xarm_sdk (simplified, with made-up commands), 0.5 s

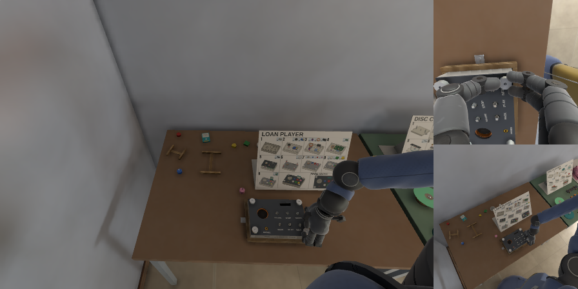R 351 -450 59, 0 0 -100, -93 38 0, 11, tips 0 -21 158, 15 11 160, -15 15 162. Base. Camera 129 -27 924, 66 -15 -74, -23 -97 0
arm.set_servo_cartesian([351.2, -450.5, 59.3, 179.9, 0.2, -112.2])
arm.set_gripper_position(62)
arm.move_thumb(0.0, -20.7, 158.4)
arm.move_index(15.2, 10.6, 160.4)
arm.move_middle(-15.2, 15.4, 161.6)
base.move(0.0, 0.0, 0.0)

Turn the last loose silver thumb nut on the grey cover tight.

arm.set_servo_cartesian([354.3, -451.7, 58.2, 180.0, 0.2, -167.2])
arm.set_gripper_position(0)
arm.move_thumb(0.0, -4.5, 148.9)
arm.move_index(15.2, -1.6, 152.1)
arm.move_middle(-15.2, -4.1, 151.1)
